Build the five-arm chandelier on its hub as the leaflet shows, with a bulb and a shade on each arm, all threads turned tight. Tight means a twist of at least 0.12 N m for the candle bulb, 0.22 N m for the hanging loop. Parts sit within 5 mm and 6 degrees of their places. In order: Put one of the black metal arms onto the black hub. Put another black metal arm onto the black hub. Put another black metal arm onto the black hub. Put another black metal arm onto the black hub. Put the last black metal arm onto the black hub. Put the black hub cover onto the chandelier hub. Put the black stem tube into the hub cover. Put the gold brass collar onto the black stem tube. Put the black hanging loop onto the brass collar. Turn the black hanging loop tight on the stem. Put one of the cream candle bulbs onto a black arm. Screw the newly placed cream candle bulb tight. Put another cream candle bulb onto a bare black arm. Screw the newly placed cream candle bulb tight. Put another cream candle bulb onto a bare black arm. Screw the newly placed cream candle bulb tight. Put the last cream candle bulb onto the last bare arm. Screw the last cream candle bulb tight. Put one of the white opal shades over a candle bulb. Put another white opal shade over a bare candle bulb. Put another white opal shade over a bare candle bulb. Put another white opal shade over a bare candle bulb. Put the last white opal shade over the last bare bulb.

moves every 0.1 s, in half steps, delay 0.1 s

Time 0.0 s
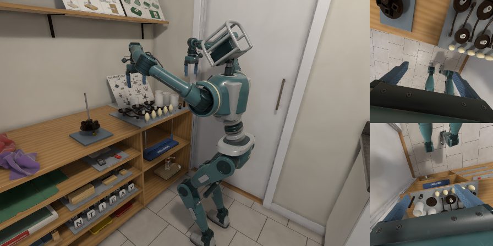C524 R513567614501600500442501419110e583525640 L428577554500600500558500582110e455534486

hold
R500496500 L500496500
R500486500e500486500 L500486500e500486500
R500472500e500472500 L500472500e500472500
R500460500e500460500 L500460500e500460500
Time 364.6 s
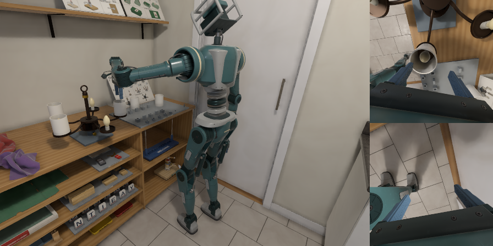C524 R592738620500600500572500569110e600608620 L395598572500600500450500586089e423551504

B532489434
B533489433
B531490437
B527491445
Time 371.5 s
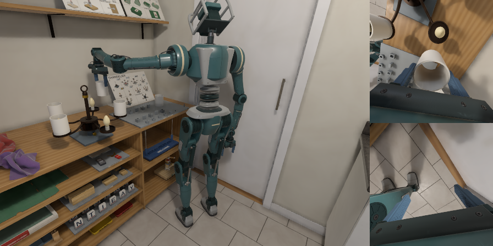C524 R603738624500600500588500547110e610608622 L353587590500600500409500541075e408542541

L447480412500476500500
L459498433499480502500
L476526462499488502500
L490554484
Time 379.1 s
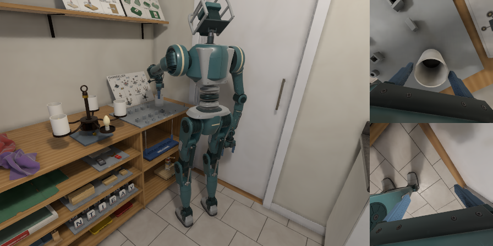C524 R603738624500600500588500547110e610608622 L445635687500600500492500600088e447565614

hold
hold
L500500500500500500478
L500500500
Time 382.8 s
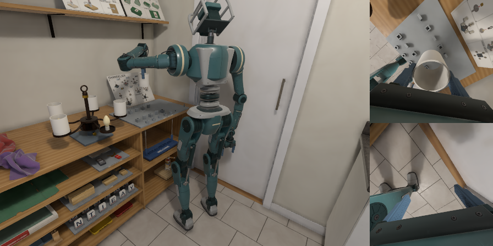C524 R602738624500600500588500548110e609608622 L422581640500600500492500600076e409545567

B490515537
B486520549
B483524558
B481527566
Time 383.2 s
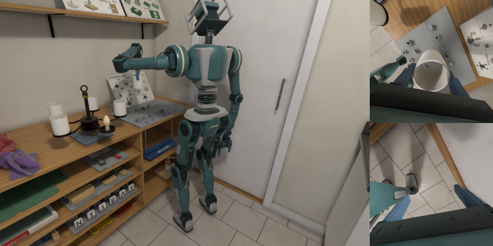C524 R591738623500600500582500558110e597608622 L410581618500600501481500598076e406545541

B479530572
B477531576
B477531578
B477531578
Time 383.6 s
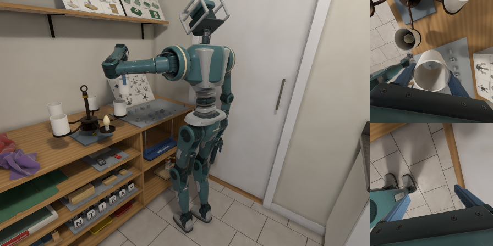C524 R572738619500600500567500574110e577608619 L396581574500600501460499592076e409545497

B478530575
B479528571
B481526564
B484523555
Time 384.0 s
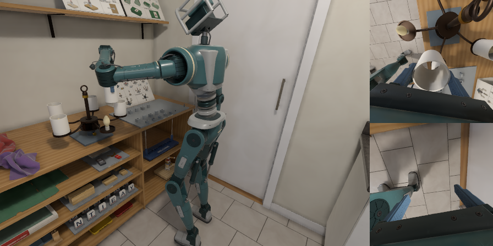C524 R554738610500600500550500587110e560608611 L392581528500600501441499581076e421545457

B488518544
B491513534
B495508520
hold
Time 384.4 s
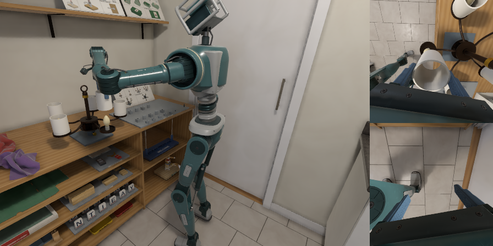C524 R545738603500600500539500592110e552608607 L394581502500600501432499573076e430545438

hold
hold
hold
hold
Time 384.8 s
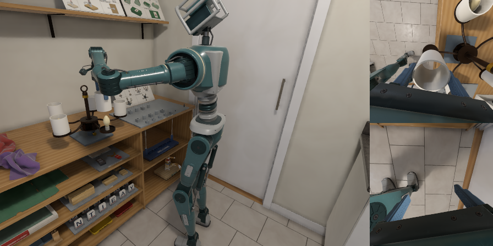C524 R545738603500600500538500592110e552608607 L394581502500600501431500573076e430545438

L500512496
L501528494500498500500
L500554491
L499576493500498500500
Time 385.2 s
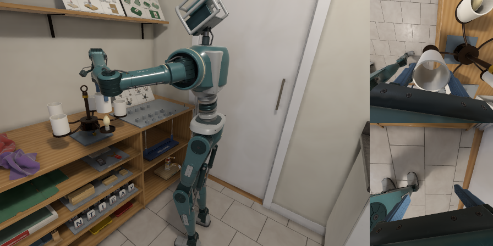C524 R545738603500600500538500592110e552608607 L394585501500600501431499572076e431547437

L500590496
L500586500
L500562500
L502536501
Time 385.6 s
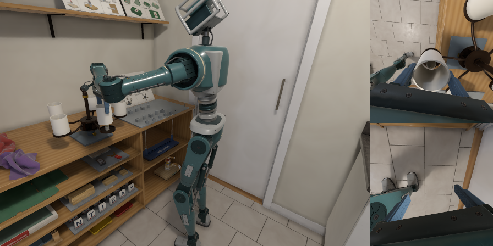C524 R545738603500600500538500592110e552608606 L394603500500600500430500572076e432553436

L500516500
L500506500
L500502500
hold
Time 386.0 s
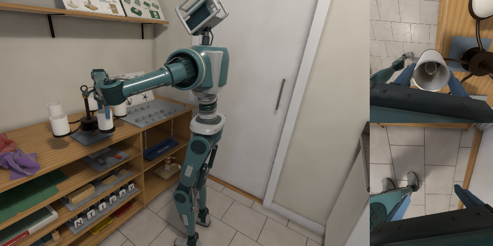C524 R545738603500600500538500592110e552608606 L394606500500600501430500572076e433554436

hold
hold
L502500501
L505502504
L505506507
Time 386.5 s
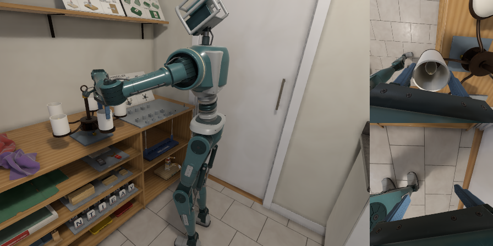C524 R545738603500600500538500592110e552608607 L395607500500600501430500572076e433554436

L504508506
L503508504
L500510500
L500510500
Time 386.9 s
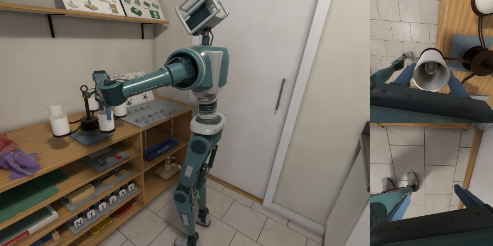C524 R545738603500600500538500592110e552608607 L395609501500600501431500572076e433555436

L500510500
L500510500
L500510500
hold
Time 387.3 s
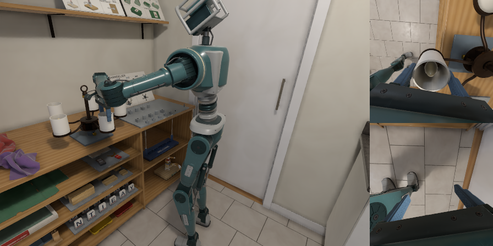C524 R545738603500600500538500592110e552608607 L395611501500600501430499572076e433556436

L500500500
hold
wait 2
L502500501
hold
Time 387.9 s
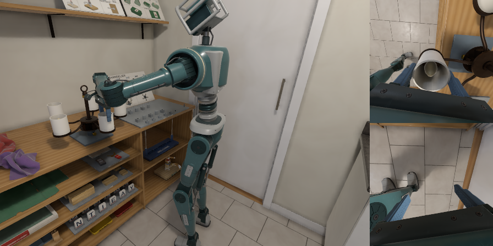C524 R545738603500600500538500592110e552608606 L395611501500600501430499572076e433556436

L500500500500500500513
L500500500498500499500
hold
hold
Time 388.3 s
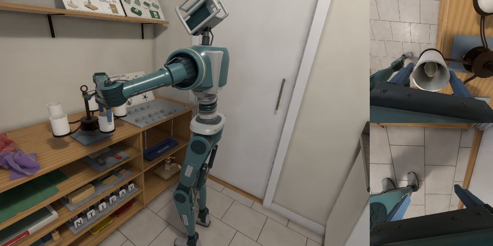C524 R545738603500600500538500592110e552608606 L395611501500600500430500572089e433556437

hold
L501490503
L501476503
L500454500
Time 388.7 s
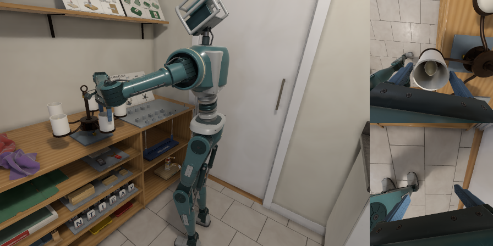C524 R545738603500600500538500592110e552608606 L395609501500600500431500572089e432555437

L499436497
L511430496
L528434493
L554438486
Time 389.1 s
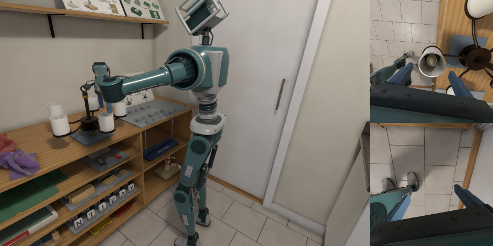C524 R545738603500600500538500592110e552608607 L398595501500600500430500572089e432550435

L578436478
L590438475
L588444474
L570458480
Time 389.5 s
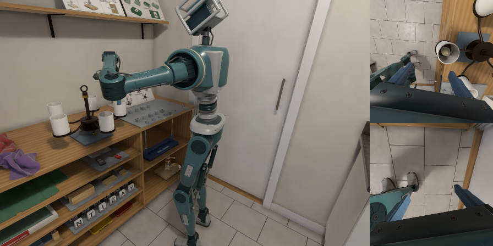C524 R545738603500600500538500592110e552608606 L415582496499600500430499572089e437545427

L546474487
L523486493
hold
hold
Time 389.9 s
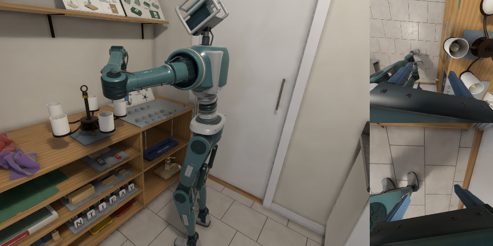C524 R545738603500600500538500592110e552608606 L422578494500600500430500572089e438544425

hold
hold
hold
hold
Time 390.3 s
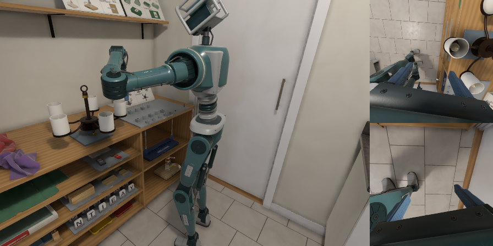C524 R545738603500600500538500592110e552608606 L422578494500600500430500572089e438544425

hold
hold
hold
hold
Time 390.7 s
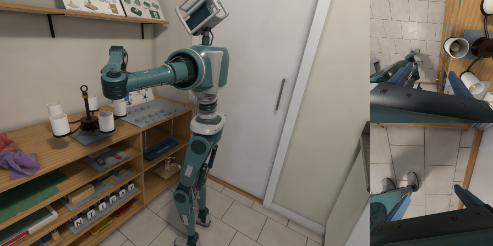C524 R545738603500600500538500592110e552608606 L422578494500600500430500572089e438544425

done
